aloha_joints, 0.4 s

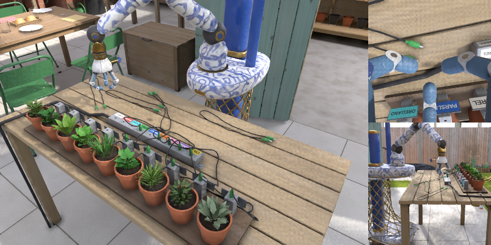R joints 28 44 -12 85 11 52 -92, 498 -309 119, 1 1 -100, 66 75 1, 32, tips 0 -24 133, 20 12 133, -21 12 133. Torso joints 560. Base. Camera 1183 677 736, -64 -49 -58, -60 80 -1
[0.484, 0.763, -0.208, 1.479, 0.197, 0.914, -1.603, 0.23, 0.000, -0.024, 0.133, 0.020, 0.012, 0.133, -0.021, 0.012, 0.133, 0.560, 0.000, 0.000, 0.000]

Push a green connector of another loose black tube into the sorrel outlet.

[0.698, 0.887, -0.055, 1.396, 0.066, 0.860, -2.210, 0.23, 0.000, -0.025, 0.133, 0.020, 0.012, 0.133, -0.021, 0.012, 0.133, 0.560, 0.000, 0.000, 0.000]
